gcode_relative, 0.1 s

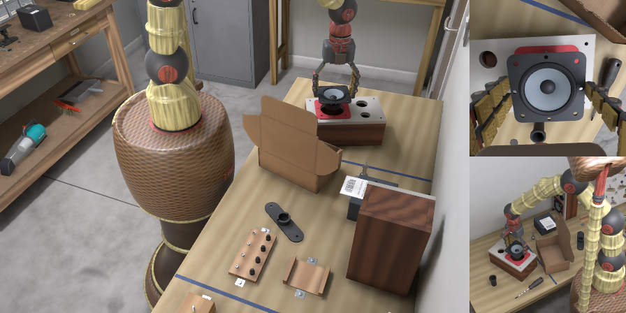R 465 287 172, 0 -1 -100, -93 -37 0, 103. Base. Camera 692 -876 935, -35 66 -66, 91 41 -7

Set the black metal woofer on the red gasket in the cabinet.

G91 G1 X0.4 Y0.2 Z-4.9 A0.0 B0.0 C0.0 S93.2
